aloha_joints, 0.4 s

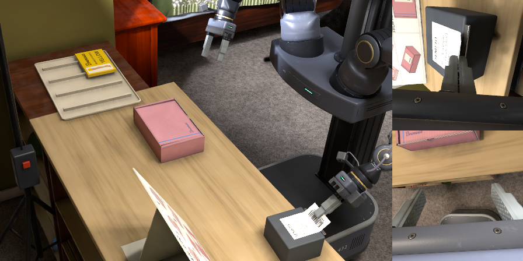R joints -55 53 -85 135 95 54 -89, 405 -193 914, 45 28 -85, 1 -95 -31, 90. L joints 89 53 50 103 -142 -3 -29, 469 494 811, 76 -9 -65, -64 7 -76, 0. Torso joints 513. Base. Camera 1299 1225 1870, -41 -68 -61, -87 48 4
[1.552, 0.927, 0.869, 1.793, -2.471, -0.048, -0.504, 0.00, -0.964, 0.917, -1.478, 2.351, 1.662, 0.951, -1.549, 0.81, 0.513, 0.000, 0.000, 0.000]

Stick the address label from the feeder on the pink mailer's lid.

[1.554, 0.923, 0.868, 1.796, -2.470, -0.050, -0.503, 0.01, -0.965, 0.917, -1.478, 2.351, 1.661, 0.950, -1.549, 0.81, 0.513, 0.000, 0.000, 0.000]
